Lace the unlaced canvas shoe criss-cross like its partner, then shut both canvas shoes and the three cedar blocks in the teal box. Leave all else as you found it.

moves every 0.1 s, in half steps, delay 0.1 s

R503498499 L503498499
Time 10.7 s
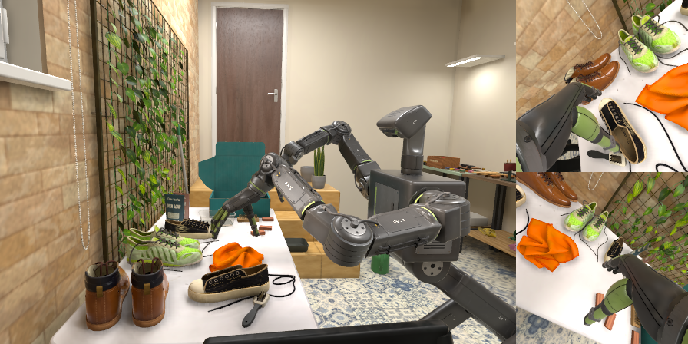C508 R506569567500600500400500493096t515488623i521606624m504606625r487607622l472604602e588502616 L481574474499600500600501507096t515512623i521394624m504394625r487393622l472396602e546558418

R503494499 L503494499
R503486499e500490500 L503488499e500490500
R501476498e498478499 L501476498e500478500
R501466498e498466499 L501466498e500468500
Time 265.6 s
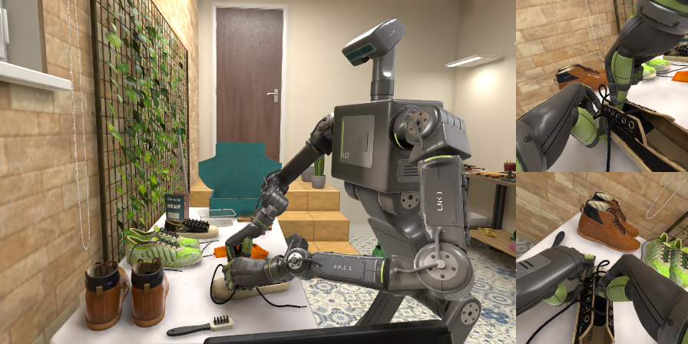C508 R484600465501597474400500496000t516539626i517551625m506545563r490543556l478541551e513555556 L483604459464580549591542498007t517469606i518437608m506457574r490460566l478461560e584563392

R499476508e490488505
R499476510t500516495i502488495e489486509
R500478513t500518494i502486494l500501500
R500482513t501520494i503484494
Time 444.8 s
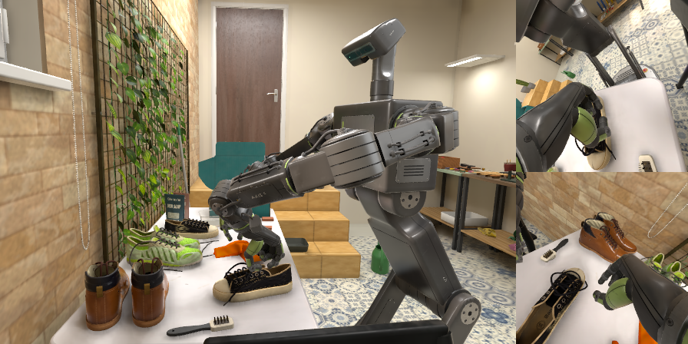C508 R479581484511595471406500466006t515532624i516562625m507544574r490540566l479539559e512539582 L501587439495600508415500448007t517468606i518437608m507456575r490460566l479461559e537511386

R532524437500548500500t500502500i500498500m499500500r500500499l500500501e499566404 L509500480
R531524439500548500500t501507498i501493498m500500498r500500498l500500499 L508500477
R531524441500548500500t500499501i500502501m500500501r500500501l500500501 L507498479
R530524443500548500500t501506498i501495498m500500499r500500499l500500499 L508498484
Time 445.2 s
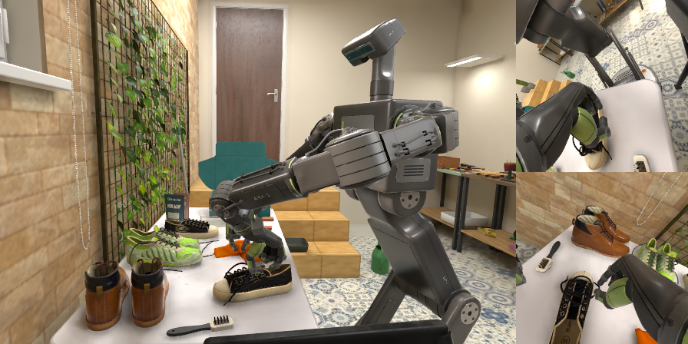C508 R484586473501595469400501498000t515536623i516557624m506544573r490540565l478539559e512552564 L502587435495600508415500448007t517468606i518437608m507456575r490460566l479461559e539510384

R530524443499550502500t500498501i500501501m500500501r500500501l501500501 L505498491
R529522445500546500500t500506498i501494498m500500498r500500498l501500499e528532393
R518512466500528500500t499498501i499503501m500500501r500500501l500500501
R506502489t499496502i499504502
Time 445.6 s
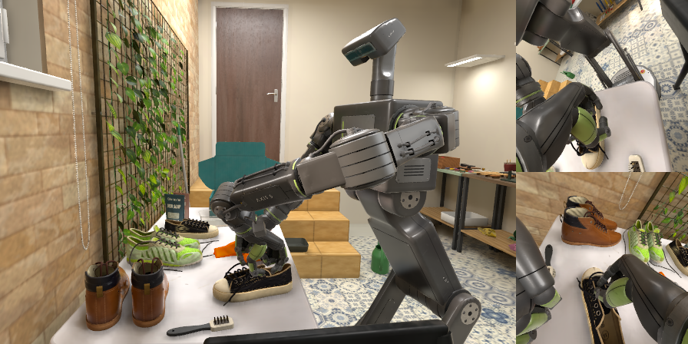C508 R490592460490595470406501533000t516539623i517555624m506544573r490540565l479539559e518562541 L503587433495600508415500448007t517468606i518437608m507456575r490460566l479461559e540510382

R501500503
Rm500500501
Rt500499500i500501500
hold
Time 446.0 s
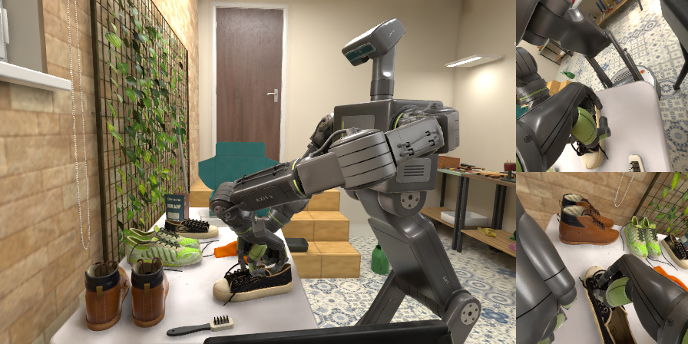C508 R490592459489595471407500537001t515535625i516559626m506544574r490540566l478539560e519562538 L503587433495600508415500448007t517468606i518437608m507456575r490460566l479461559e540510382

R502504501
R501514496
R502524494
R503526492
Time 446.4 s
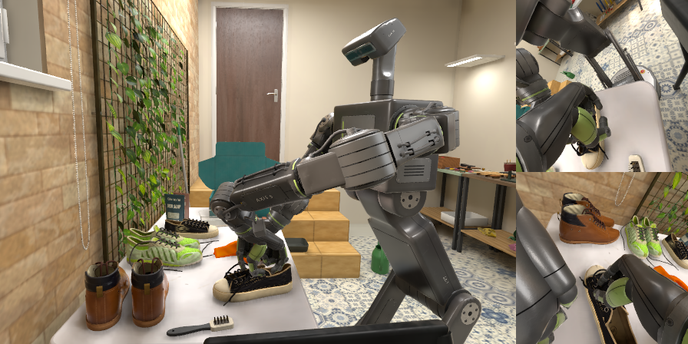C508 R490594458489595471407500537002t515535624i516559626m506544574r490540566l478539560e520562538 L503587433495600508415500448007t517468606i518437608m507456575r490460566l479461559e540510382

R501518496
R503506499
R502500501
hold
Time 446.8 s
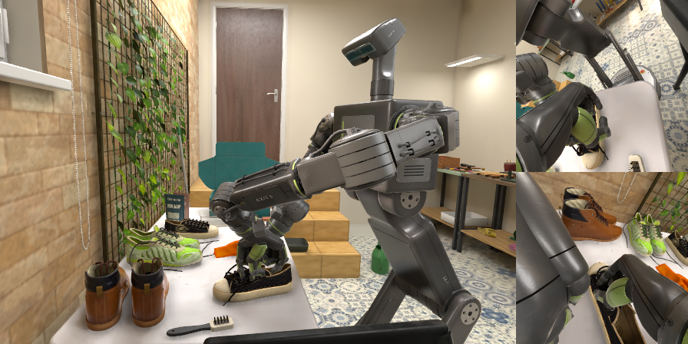C508 R491598457489595471407500537002t515534624i516559626m506544574r490540566l478539560e521563537 L503587433495600508415500448007t517468606i518437608m507456575r490460566l479461559e540510382

Rt500505500i500494500
hold
Rt500505500i501494500
Rt500505500i501493499
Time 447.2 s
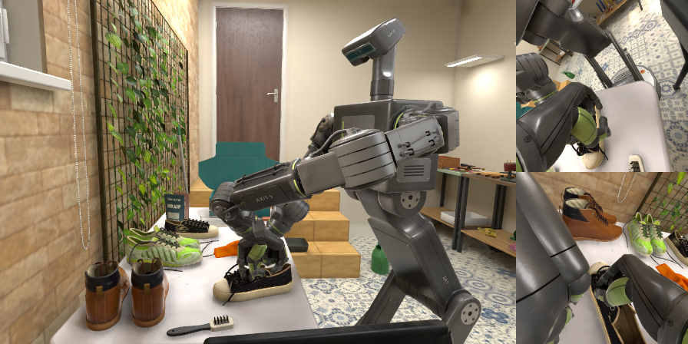C508 R491598457489595471407500537000t515537625i516556626m506544574r490540566l478539560e521563537 L503587433495600508415500448007t517468606i518437608m507456575r490460566l479461559e540510382

Rt500506499i501493498
Rt500508499i501492498
Rt500506498i501495498
Rt501511496i502490497m500500498r500500499l501500499
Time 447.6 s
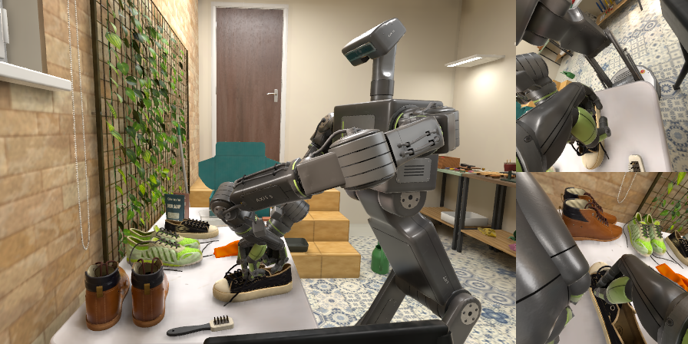C508 R491598457489595471407500537000t515538626i516553626m506544574r490540566l478539560e521563537 L503587433495600508415500448007t517468606i518437608m507456575r490460566l479461559e540510382

Rt501516494i503483494m500500497r500500497l501500497
Rt501518494i503481493m500500497
Rm500500497r500500497
Rm500500497r500500497l501500498
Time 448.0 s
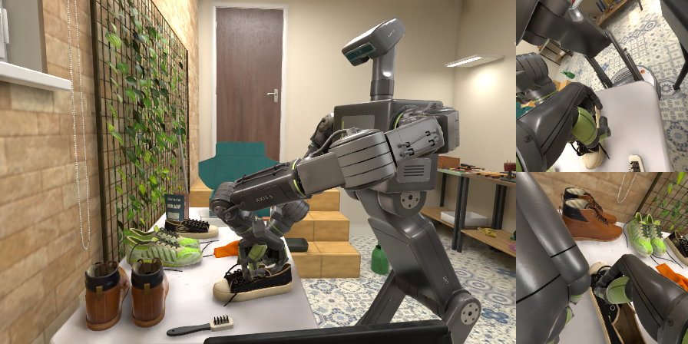C508 R491598457489595471407500537000t515539625i517552626m506544572r490540564l479540557e521563537 L503587433495600508415500448007t517468606i518437608m507456575r490460566l479461559e540510382

Rm500500497l501501498
Rm500500497r500500497l501501498
Rm500500497r500501497l500500498
R503496503500492500500m500500497l500500498
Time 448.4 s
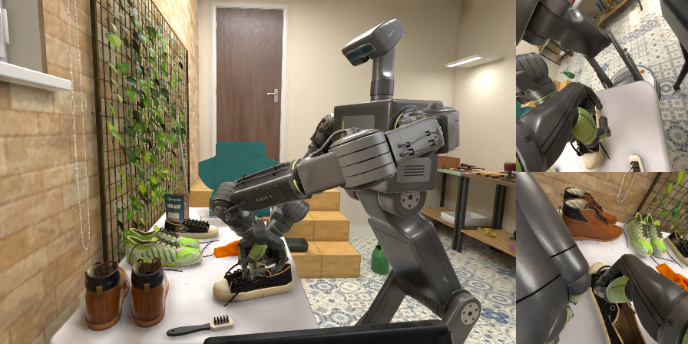C508 R491598457489595471407500537000t516540625i519552626m506544568r490540560l479540555e521563537 L503587433495600508415500448007t517468606i518437608m507456575r490460566l479461559e540510382

R507492504497480501500m500500497r500501497l500500498
R506490506494466500500m500500497l500501498
R506492506492456499500m500501498r500501498e477480562
R506494506492452499500l500501499e473472567
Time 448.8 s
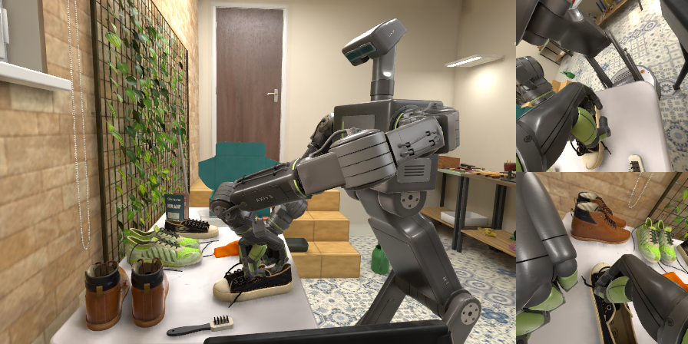C508 R492597457494594467402501520000t516540625i519552626m506544564r490541557l479541552e519562543 L503587433495600508415500448007t517468606i518437608m507456575r490460566l479461559e540510382

R506496506490450499500m500501499r500501499l500501499
R506496506490450499500r499501499
R506496506492450499500r499502499
R505498504492450499500
